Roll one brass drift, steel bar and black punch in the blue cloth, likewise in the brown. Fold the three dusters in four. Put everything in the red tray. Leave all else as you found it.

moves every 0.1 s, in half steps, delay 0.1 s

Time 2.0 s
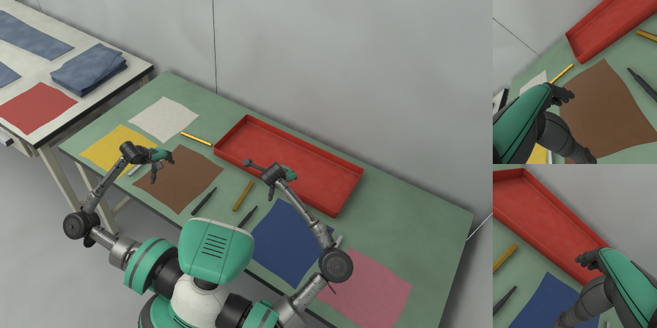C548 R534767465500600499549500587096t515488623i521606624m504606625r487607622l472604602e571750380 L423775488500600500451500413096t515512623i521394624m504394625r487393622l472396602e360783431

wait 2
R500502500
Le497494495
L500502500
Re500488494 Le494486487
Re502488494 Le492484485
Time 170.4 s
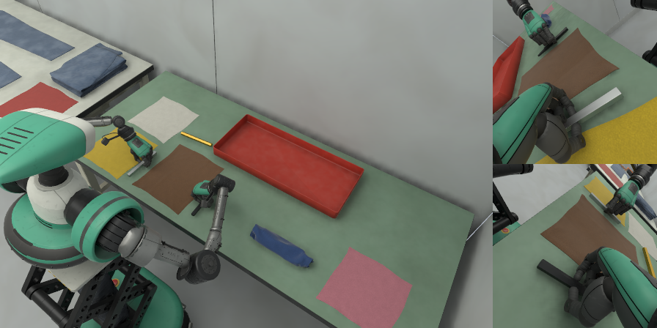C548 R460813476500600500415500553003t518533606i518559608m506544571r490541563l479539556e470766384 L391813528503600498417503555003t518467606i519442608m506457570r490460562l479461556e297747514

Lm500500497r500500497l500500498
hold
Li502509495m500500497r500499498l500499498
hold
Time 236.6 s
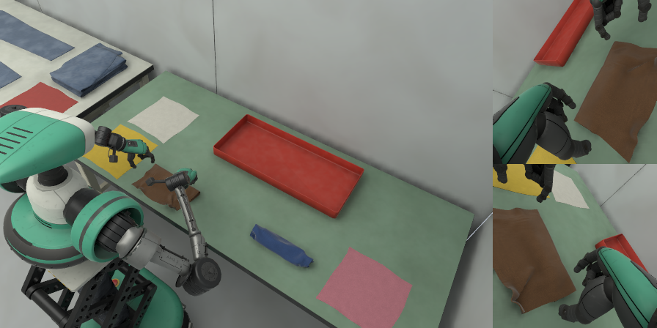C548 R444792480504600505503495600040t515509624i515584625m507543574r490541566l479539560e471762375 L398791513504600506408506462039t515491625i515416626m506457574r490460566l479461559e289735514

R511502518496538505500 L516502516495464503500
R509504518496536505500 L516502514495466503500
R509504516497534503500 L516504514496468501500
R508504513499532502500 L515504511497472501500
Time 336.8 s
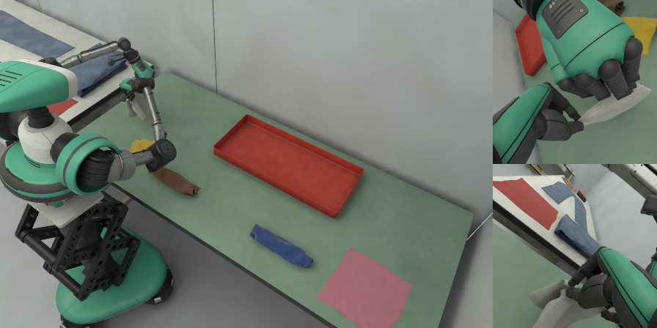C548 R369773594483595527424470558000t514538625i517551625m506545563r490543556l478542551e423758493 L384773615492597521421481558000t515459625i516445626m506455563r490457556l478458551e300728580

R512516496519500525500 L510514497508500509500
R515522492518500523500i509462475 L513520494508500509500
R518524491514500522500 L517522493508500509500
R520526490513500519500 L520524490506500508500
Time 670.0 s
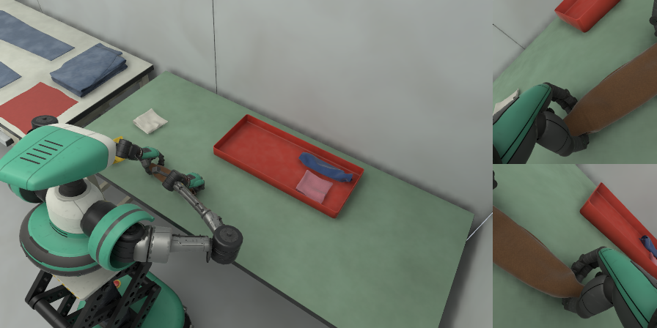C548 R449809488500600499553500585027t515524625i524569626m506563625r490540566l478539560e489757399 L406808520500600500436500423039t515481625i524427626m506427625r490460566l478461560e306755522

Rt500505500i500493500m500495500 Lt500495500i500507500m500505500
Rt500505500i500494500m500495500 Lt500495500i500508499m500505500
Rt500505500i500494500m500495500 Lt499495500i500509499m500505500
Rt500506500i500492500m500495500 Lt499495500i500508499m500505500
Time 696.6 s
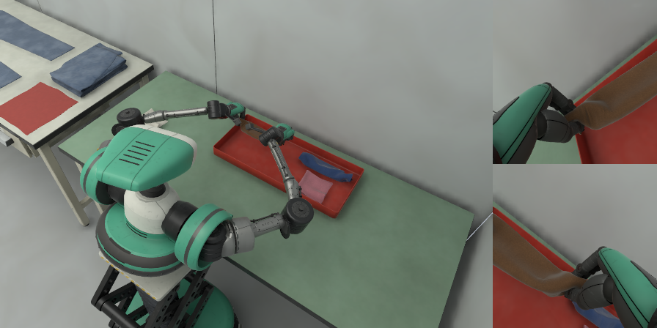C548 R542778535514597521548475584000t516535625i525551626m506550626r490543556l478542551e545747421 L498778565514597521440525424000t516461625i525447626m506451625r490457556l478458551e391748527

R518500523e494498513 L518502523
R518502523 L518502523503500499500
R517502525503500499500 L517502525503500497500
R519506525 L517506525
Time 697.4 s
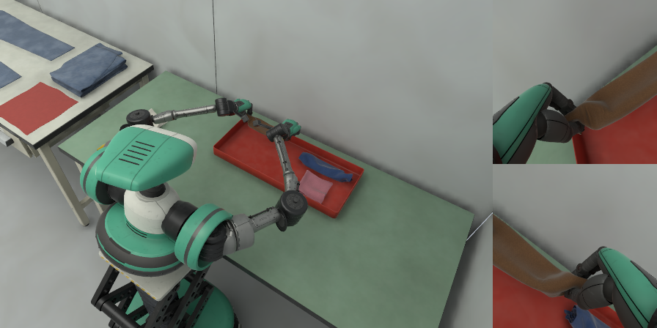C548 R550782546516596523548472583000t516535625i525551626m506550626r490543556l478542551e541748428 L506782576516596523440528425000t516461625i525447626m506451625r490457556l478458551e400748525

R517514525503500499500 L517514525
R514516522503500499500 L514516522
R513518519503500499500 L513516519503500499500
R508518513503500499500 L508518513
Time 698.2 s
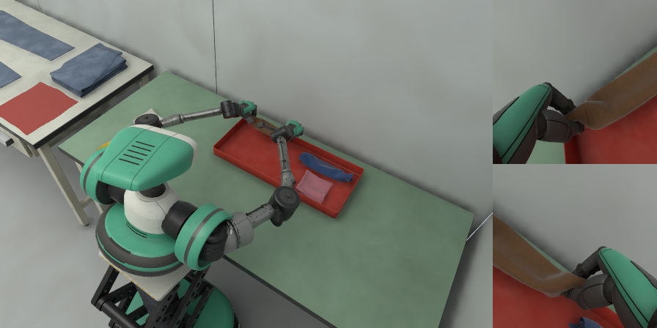C548 R555791554517595525548470583000t516535625i525551626m506550626r490543556l478542551e536751435 L511791583516595525441530425000t516461625i525447626m506451625r490457556l478458551e408752523

R499530497497500503500e496504507 L499528497495500503500e507504498
R499530497494500504500 L499530497495500503500e510502497
R499526497494500504500 L499528497494500504500
R496522494494500504500 L496524494494500504500
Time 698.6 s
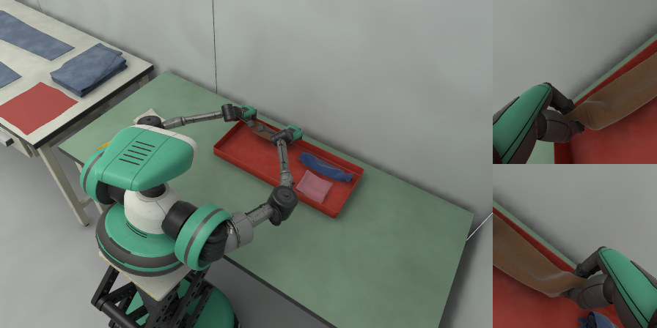C548 R555798553514597521548475584000t516535625i525551626m506550626r490543556l478542551e534753436 L511798583514597521440526424000t516461625i525447626m506451625r490457556l478458551e410753522

R494520492494500504500 L492520491492500504500
R492516491492500506500 L493516489492500504500
R493514489492500506500 L492512491494500504500
R495512490 L494510492494502504500
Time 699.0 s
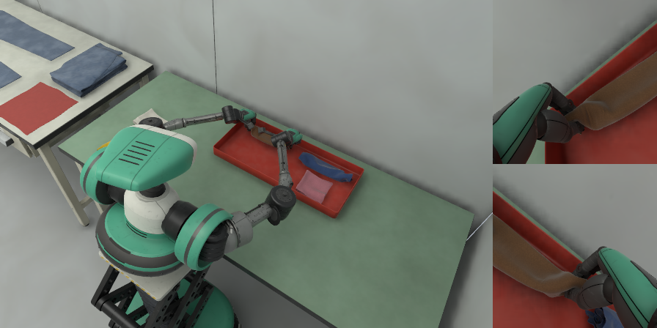C548 R554803552511598516549480585000t516535625i525550626m506550626r490543556l478542551e533754437 L510803582511598516440520423000t516461625i525447626m506451625r490457556l478458551e411754521

R495508490497500503500 L494510492
R494506492497500503500 L497508490495500503500
R496506494 L496506492
L497502495
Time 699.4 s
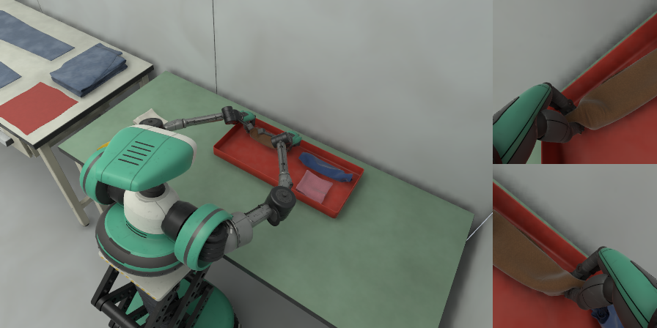C548 R553805550509599514550484585000t516535625i525551626m506550626r490543556l478542551e533754437 L509805580509599513439516422000t516461625i525447626m506451625r490457556l478458551e411755521

hold
hold
hold
Lt505459477
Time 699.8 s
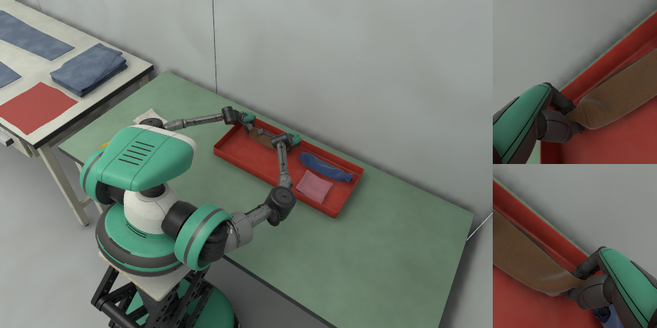C548 R553806550509599514550484585000t516535625i525551626m506550626r490543556l478542551e533755437 L509806580509599513439516422000t516461625i525447626m506451625r490457556l478458551e411755521

Rt503531486i496490495m499490492r500499502l500499501 Lt503471486i495514494m499508493r500501502l500501501
Rt500503497i499510500m500512499r500499503l501498503 Lt500500497i500492500m500487499r500502506l500501503
R499494497t499480500i500526501m500526500r500498508l501498507 L499496497t499523500i501479500m500474501r500502505l501503506
Rt498474500i500526499m499523500r500499505l501499504 Lt499529500i500475498m500472500r500502507l501501505
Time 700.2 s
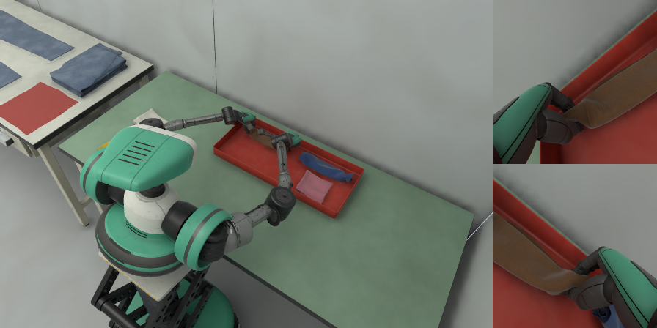C548 R553806550509599514550484585005t516538624i524557626m507557625r490542558l478540553e533755437 L509806580509599513439515422002t516460623i524442627m507443624r490458560l478459553e411755521

R501494498t499477500i499520498m499520499l500500502 L500492500t499525500i498477497m499480500r500501505
R500496500t500491499i499507498m499509499r500500502l500500502 Lt500510500i499490499m499492500r500501503l500500502
Rt500498500i500502500l501499502 L500496500t500502500i500498500r500500502l500500502
Rt500501500r500500502l501500502 Li500502501
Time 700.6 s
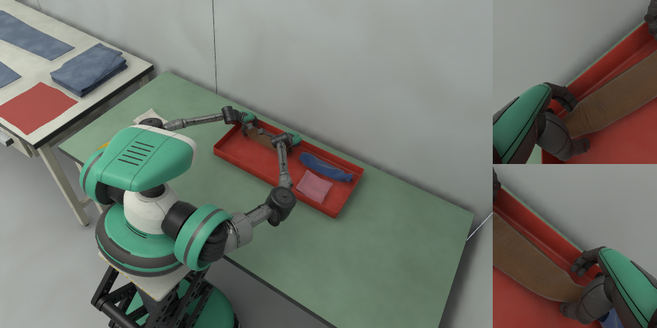C548 R553805550509599514550484585053t515513624i523581625m506581625r490541563l478539558e533755437 L509805580509599513439516422055t515488624i523417625m506419625r490460565l478461558e411755521

Rt500501500 Ll500500501
Ri500499500r500499501l500500501 Li500501500
R500498500 L500498500
Rr500499501 Ll501500501
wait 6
R501490498t500505500i500495500m500496500 L500490500t500495500i500505500m500505500
R501482498 L498480499
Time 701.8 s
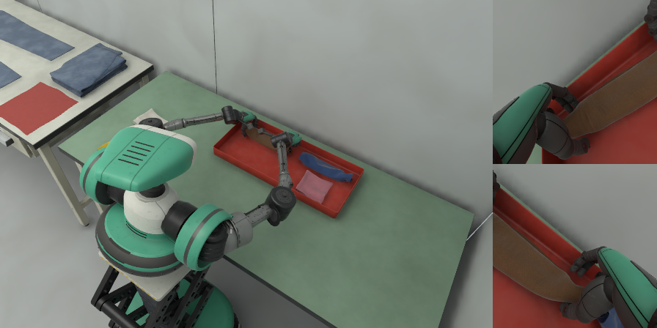C548 R553805550509599514550484585052t515513624i524580625m506581625r490540566l478539560e533754437 L509805580509599513439516422053t515487624i524420625m506419626r490460566l479461560e411755521

R501472498t500505500i500495500m500496500 L498468499t500495500i500505500m500505500
R499466497t500504500i500497500m500496500 L497462497t500499500i500501500m500501500
R497458497t501508499i500496499r500500499l501500499 L497454497t501492499i500504500m500505499r500500499l500500499
R497452495t500501500i500499500m500499500r500500501l501500500 L496450499t500499500i500502500m500502500l500501500
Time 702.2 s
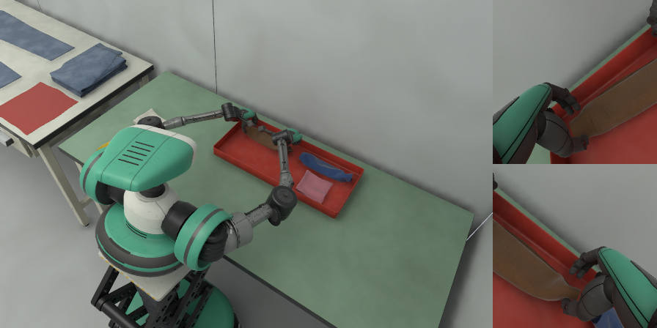C548 R553800550509599514550484585041t515519624i524574625m506576625r490540566l478539560e534753437 L508799580509599513439516422042t515482624i524425625m506425626r490460566l479461560e410753522

R497450495t500504500i500497500m500498500r501500500 L496450499t500494499i500503499m500504499
R498456493498498499500t499497501i500501501m500499501r500500501 L493458496500502500500t500501500i500499500m500499500
R494464492498492499500i500501500 L489468494501512503500e482482509
R491472490498486499500e513486486 L487474496501520503500
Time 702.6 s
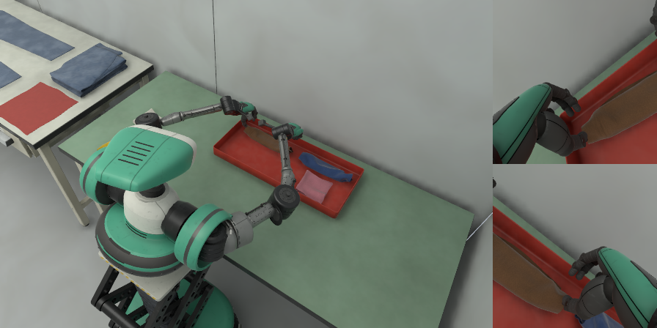C548 R553791549509599513549484585035t515523624i524572625m506573625r490540566l479539559e536750436 L508790579509599513439516423034t515477624i524428625m506428625r490460566l479461560e409750523

R486480485499482497500t500499500e517488480 L481478494501524504500
R481482481499478497500 L477480492499524504500
R473482474499478497500 L473480491501524503500
R468484470497478497500 L471484492501524503500
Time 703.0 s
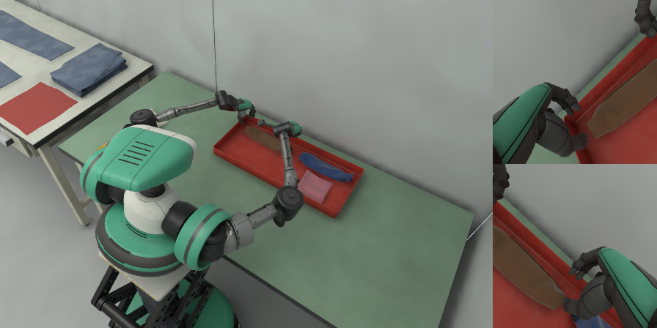C548 R550786546509599513539484591038t515520625i524573625m506573626r490540566l479539560e539747432 L504785578508599512427514433038t515479624i524426625m506427625r490460566l479461560e403747525

R463486466497478497500 L467486491501526504500
R459486465497478497500 L465486490499526504500
R456488462499478497500 L463488490499524504500
R452488461499478497500 L462488487499524502500
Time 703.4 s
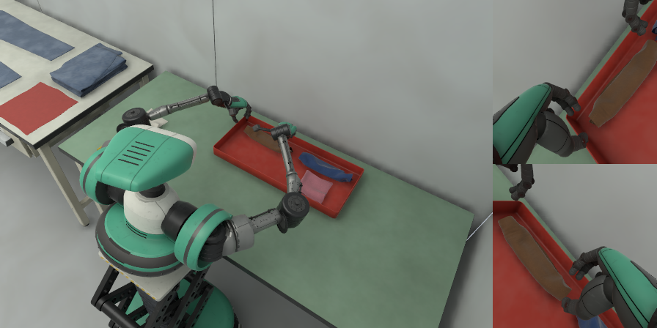C548 R543783540509599513524485596038t515520625i524573625m506573626r490540566l479539560e543747425 L498783576508599511416513447038t515479624i524426625m506427625r490460566l479461560e396747526

R448490459497478497500 L463490485501524504500
R446492461496478499500e514492471 L463492485501524504500
R446492461496478499500 L465494484501524504500
R446494461497478497500 L468494481499526504500
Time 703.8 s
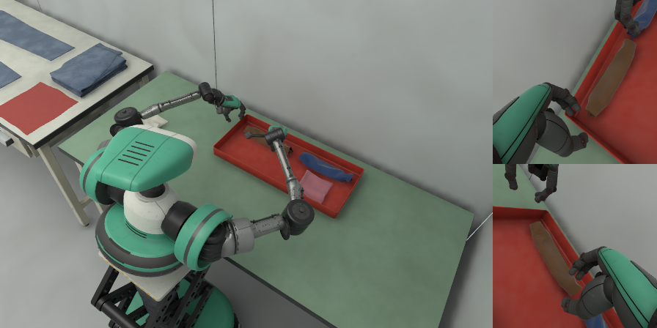C548 R532781532509599513508486599038t515520625i524573625m506573626r490540566l479539560e546747419 L490780574507599510408511462038t515479624i524426625m506426625r490460566l479461560e388747527

R443492462499478497500 L473494480499526502500
R445496462499478497500 L474496478499524502500
R446496465496478499500 L477498475501524504500
R448498468496478499500 L481498475501524504500
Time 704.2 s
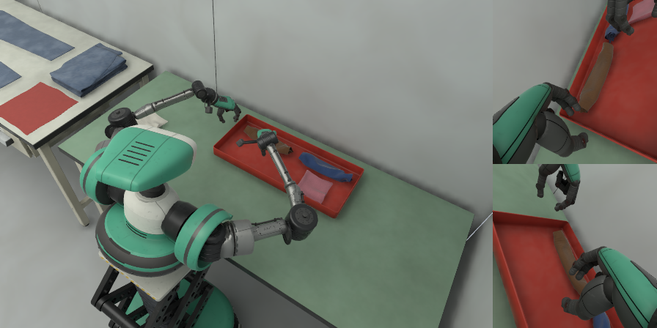C548 R521780524509599514493487599038t515520625i524573625m506573626r490540566l479539560e548747414 L484780570507599509403509478038t515479624i524426625m506426625r490460566l479461560e383748526

R448498472497478497500 L486500474499524504500e487496500
R450500474497478497500e501494496 L486500472499524502500
R450500479497478497500 L487498470499524502500
R449498481499478497500 L486498468499526502500
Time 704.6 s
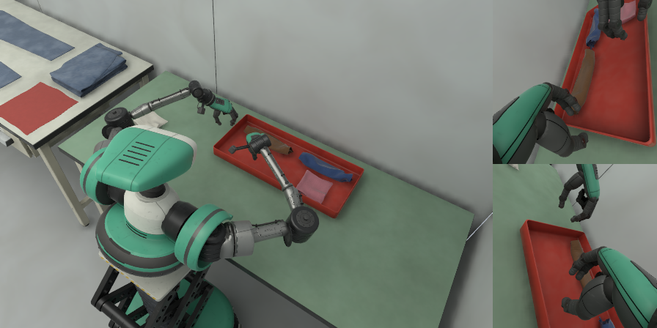C548 R511780518509599513477489597038t515520625i524573625m506573626r490540566l479539560e548747412 L481780564506599508400506495038t515479624i524426625m506426625r490460566l479461560e380748526

R449500483497478497500 L486500468497526503500
R448500485497478497500 L487500468499524504500
R445500488497478497500 L490500467499524504500
R443500487497478497500 L489502465499524502500
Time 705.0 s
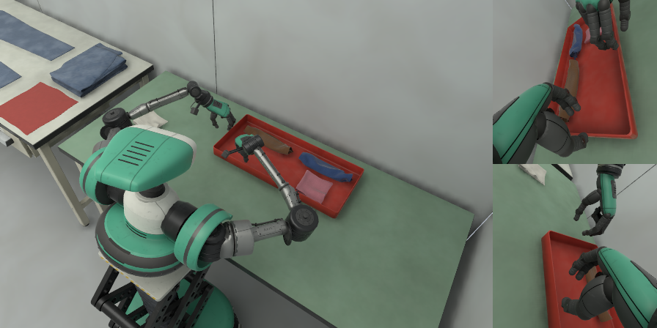C548 R500780515510599513462492592038t515520625i524573625m506573626r490540566l479539560e548746414 L478780558505600507401505513038t515479624i524426625m506426625r490460566l479461560e378748526

R442500489497478497500 L489500463499524502500
R440500490498478499500 L490502461499524504500
R437502493499478497500 L493500459499526504500
R437502493497478497500e490494530 L493502458497526501500
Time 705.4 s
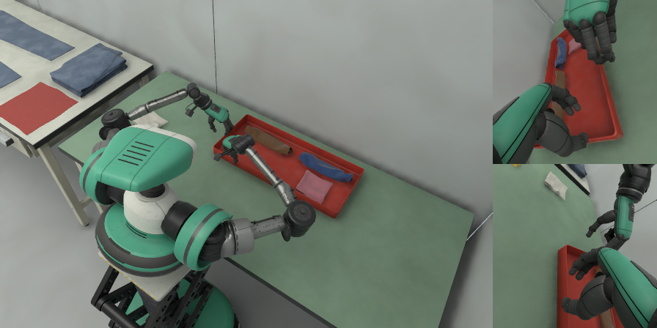C548 R488780512510599513448494585038t515520625i524573625m506573626r490540566l479539560e546747418 L476780550505600506405503530038t515479624i524426625m506426625r490460566l479461560e377749526

R436502495497478497500 L495502458499524502500
R438502496497478497500 L496504456499524502500
R439504498499480497500 L497504459499524504500
R446504498499482497500 L497504459499522504500
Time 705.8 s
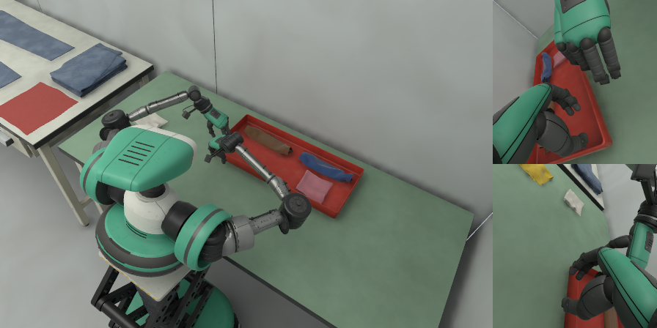C548 R476781511510599512436497576038t515520625i524573625m506573626r490540566l479539560e543746425 L475781542504600504411501546038t515479624i524426625m506426625r490460566l479461560e377750526

R452504499498484499500 L500504464499518502500
R456504500498486499500 L500502468499516502500
R462504500498488499500 L499502472499514502500e502496501
R468504500499490497500 L499502477499510502500
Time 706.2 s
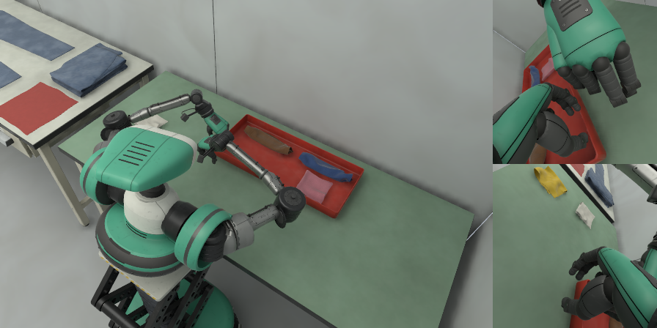C548 R465782511510599512427499568038t515520625i524573625m506573626r490540566l479539560e539747432 L475782534503600503418500558038t515479624i524426625m506426625r490460566l479461560e378751526

R477502501501492498500 L499502483500508500500
R483500501500494500500 L501502485498506499500l500499500
R489500501 L501500492498504499500
Lr500500501
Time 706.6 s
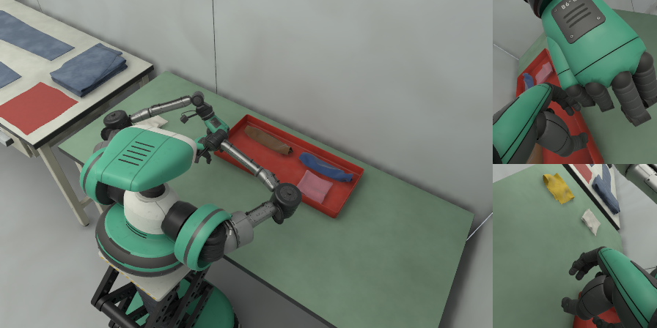C548 R460782511510599512423500564038t515520625i524573625m506573626r490540566l479539560e537747435 L475782530503600503422500563038t515479624i524426625m506426625r490460566l479461560e378751526

hold
hold
B500501500
B498505500
B496511499
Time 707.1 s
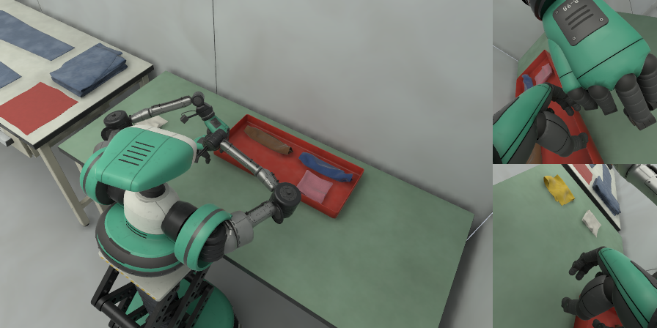C548 R459782511510599512423500564038t515520625i524573625m506573626r490540566l479539560e536747435 L475782530503600502423500563038t515479624i524426625m506426625r490460566l479461560e379751526

B494517498
B492523498
B490528498
B489533498
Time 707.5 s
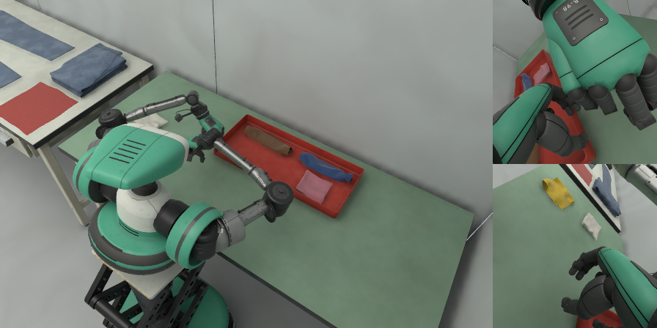C548 R452782513510599512423500564038t515520625i524573625m506573626r490540566l479539560e530747437 L468782532502600502423500564038t515479624i524426625m506426625r490460566l479461560e373751528

B487538497
B486543497
B484546497
B483549497
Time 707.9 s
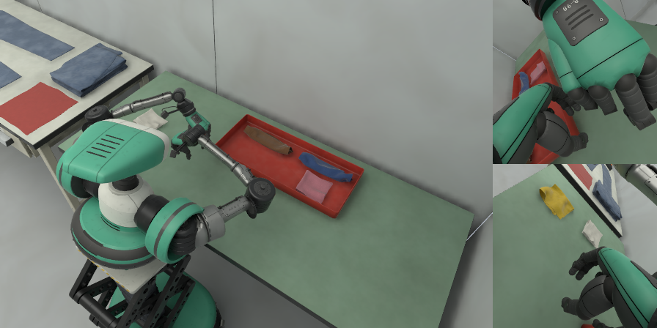C548 R437782518510599512424500565038t515520625i524573625m506573626r490540566l479539560e515747440 L453782536502600502423500564038t515479624i524426625m506426625r490460566l479461560e358751532

B482552496
B482555495
B481557495
B480558496
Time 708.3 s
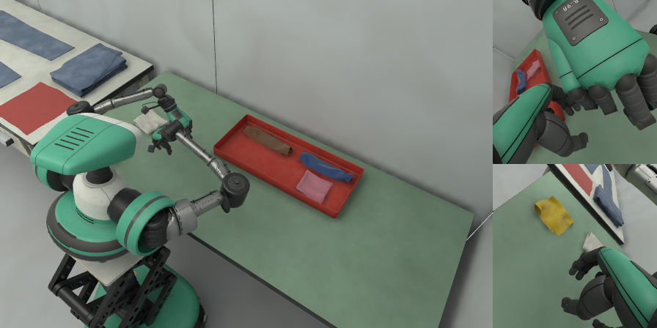C548 R416782524510599512424500565038t515520625i524573625m506573626r490540566l479539560e494747445 L432782542503600502424500565038t515479624i524426625m506426625r490460566l479461560e338751539

B480558496
B480557496
B481556496
B481555496
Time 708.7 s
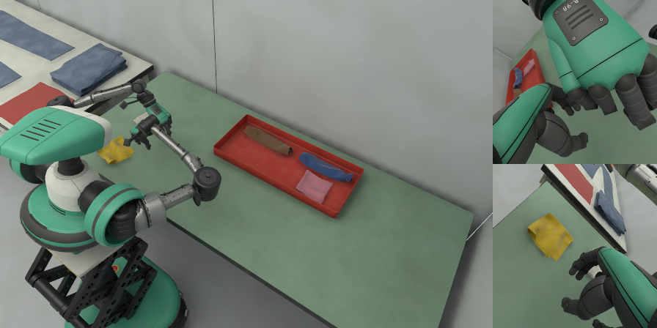C548 R393782530510599512425500566038t515520625i524573625m506573626r490540566l479539560e471747451 L409782549503600502425501566038t515479624i524426625m506426625r490460566l479461560e316751547

B482553496
B483551496
B484547497
B485544497
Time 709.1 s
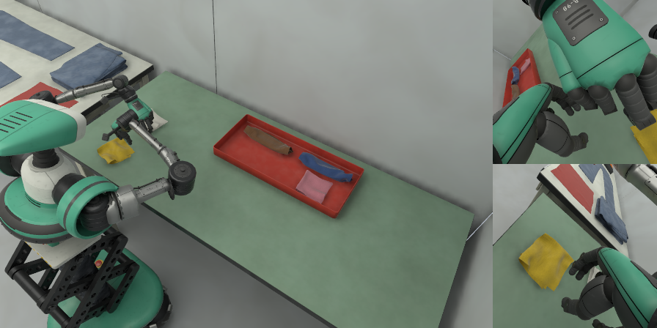C548 R373782537510599512426500567038t515520625i524573625m506573626r490540566l479539560e449747457 L389782555503600502426501567038t515479624i524426625m506426625r490460566l479461560e295751554

B486539497
B488535497
B490529498
B492524498
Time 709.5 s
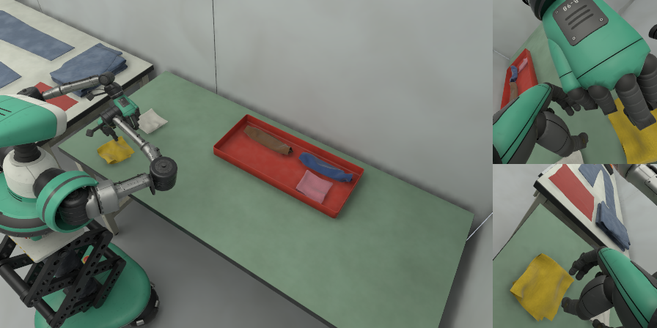C548 R358782542511599512426500568038t515520625i524573625m506573626r490540566l479539560e433747461 L374782560503600502426501568038t515479624i524426625m506426625r490460566l479461560e280751560

B494518499
B496513499
hold
hold
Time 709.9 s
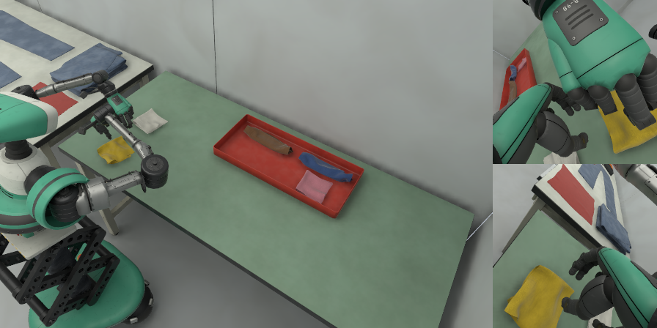C548 R352782544511599511427500568038t515520625i524573625m506573626r490540566l479539560e425747464 L368782562503600502426501568038t515479624i524426625m506426625r490460566l479461560e272751563

hold
hold
hold
hold
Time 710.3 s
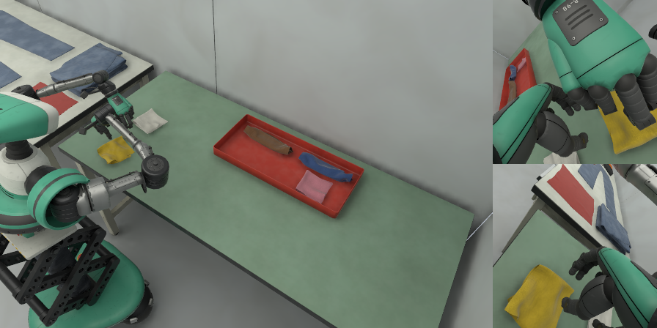C548 R352782544510599512427500568038t515520625i524573625m506573626r490540566l479539560e424747464 L369782562503600502427500568038t515479624i524426625m506426625r490460566l479461560e272751563

hold
hold
hold
R496504499 L496504499
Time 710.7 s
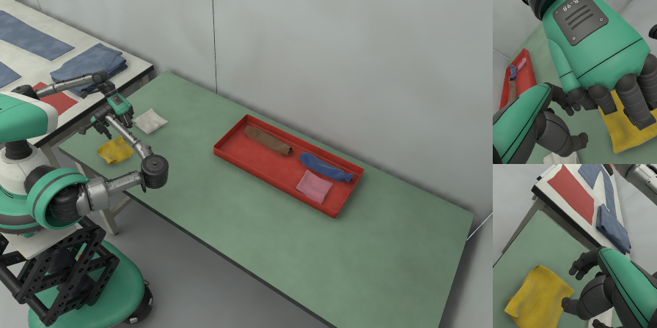C548 R352782544510599512427500568038t515520625i524573625m506573626r490540566l479539560e424747464 L368782562503600502426500568038t515479624i524426625m506426625r490460566l479461560e272751563

R492510499 L492510499
R487518500 L487518500
R485522499 L485524499
R485526499 L484526497
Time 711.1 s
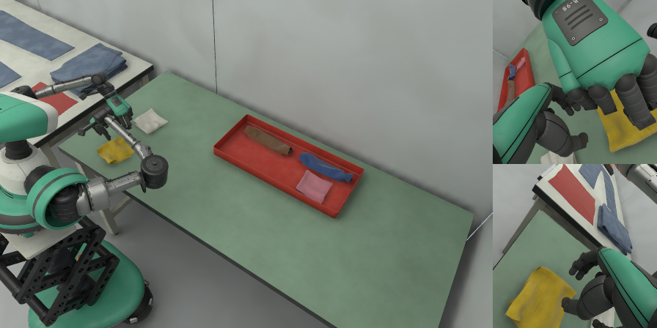C548 R350785544510599512427500568038t515520625i524573625m506573626r490540566l479539560e424748464 L367785562503600502426500568038t515479624i524426625m506426625r490460566l479461560e271751563

R484526499 L484526497500502500500
R483526501500502500500 L484524499
R483524501 L484526499
R485526499 L484526499
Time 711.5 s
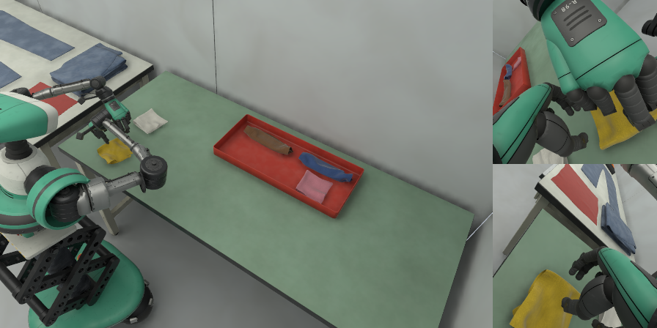C548 R347790544511599511427500569038t515520625i524573625m506573626r490540566l479539560e422750465 L363790561503600502427500568038t515479624i524426625m506426625r490460566l479461560e267754562

R485524499 L484526499
R487520500 L488520498
R492514499 L492514499
R496508499 L494508498
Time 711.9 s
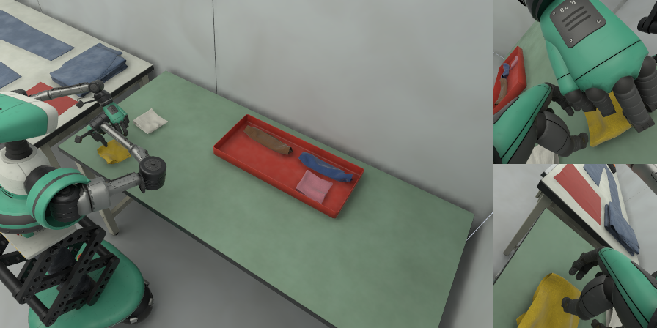C548 R344795544511599511427500569038t515520625i524573625m506573626r490540566l479539560e421753467 L361795561503600502427501568038t515479624i524426625m506426625r490460566l479461560e264755561

R498502499 L498502499
hold
hold
R501502498 L499502497
R501506496 L499506496
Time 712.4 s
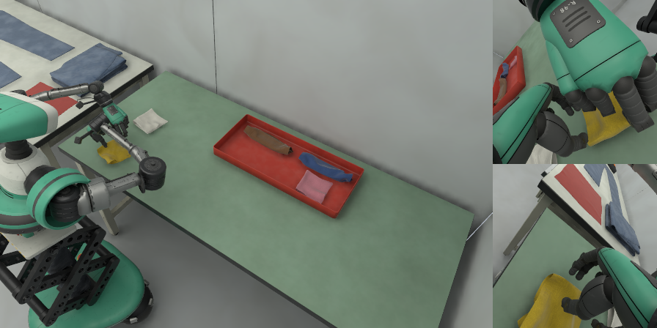C548 R344796544511599511427500569038t515520625i524573625m506573626r490540566l479539560e421753467 L360796561503600502427500568038t515479624i524426625m506426625r490460566l479461560e263755561

R504512493 L499512491499500502500
R507516492 L499516489
R507518492499498502500 L499518489499498502500
R504518493 L501518492497498501500
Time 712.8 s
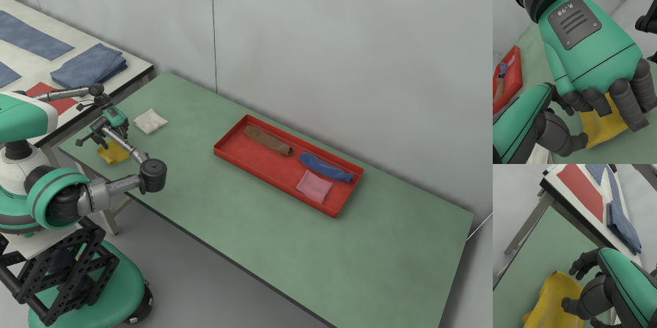C548 R345798543510599511427500569038t515520625i524573625m506573626r490540566l479539560e421754466 L360798559502600502427500568038t515479624i524426625m506426625r490460566l479461560e263756560

R502518494 L500518494497498501500
R502518494500498500500 L499518496
R501518496 L499518497
R501520498 L500518500
